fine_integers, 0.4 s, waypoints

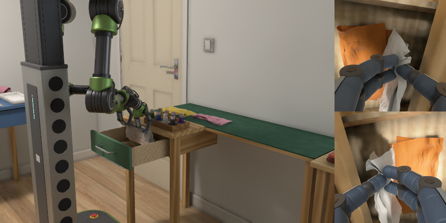R 363 -78 778, 21 0 -98, -98 2 -21, 0, tips 0 -13 142, 12 -1 144, -12 -2 144. L 362 94 779, 21 0 -98, 98 4 21, 0, tips 0 16 143, 12 2 144, -12 2 145. Base. Camera -707 -1579 1337, 61 75 -24, 77 -63 0
36320,-7751,77843,-20894,21293,-2207,0,0,-1350,14173,1152,-125,14409,-1151,-214,14405,36214,9429,77862,20703,21471,2132,0,0,1600,14278,1151,223,14387,-1151,236,14471,0,0,0

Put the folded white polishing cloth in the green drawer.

33700,-7770,72618,-20967,21363,-2091,0,0,803,13091,1151,-2001,13267,-1151,-1982,13248,33538,9456,72534,20768,21532,2131,0,0,-852,13031,1151,1972,13320,-1151,2211,13208,0,-23,0
